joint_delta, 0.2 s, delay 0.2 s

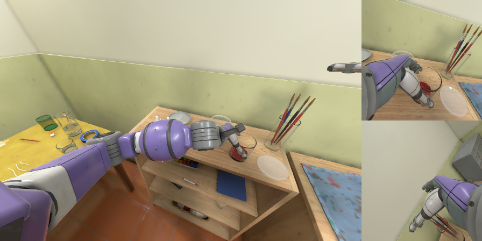R joints 71 41 -20 138 10 -96 126, 533 -219 1305, 89 43 -14, 43 -90 2, 96, tips 15 -12 123, 21 106 124, 4 106 125, -13 107 122. L joints 75 30 -66 117 22 -67 110, 519 -61 1020, 18 -70 -69, -97 -25 1, 89, tips 15 7 124, 21 -98 125, 4 -97 125, -12 -96 122. Torso joints 467. Camera 150 32 1368, 74 29 -61, 37 -93 0

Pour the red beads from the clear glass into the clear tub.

R500500501500501500500500 L501485483481481509512467t500484500i500511500m500509500r500512500
